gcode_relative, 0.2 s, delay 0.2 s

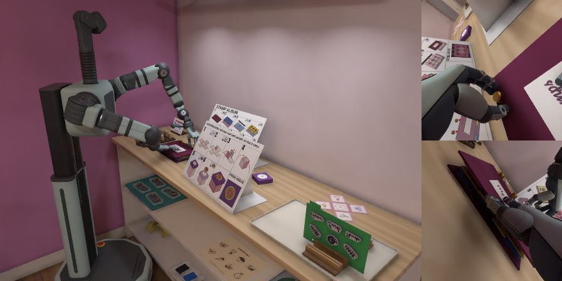R 345 201 2, 14 14 -98, 66 72 20, 41, tips 58 74 73, 29 123 78, 5 132 82, -20 125 78. L 507 262 48, -1 0 -100, -71 71 0, 29, tips 13 -18 105, 19 -60 106, 5 -60 105, -8 -34 56. Base. Camera 556 -1409 690, 3 94 -34, 100 -3 0

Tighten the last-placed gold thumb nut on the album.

T1 G91 G1 X0.0 Y0.0 Z0.0 A0.0 B0.0 C0.0 S26.2
T2 G91 G1 X0.0 Y0.0 Z-0.3 A-0.1 B0.0 C0.2 S29.5
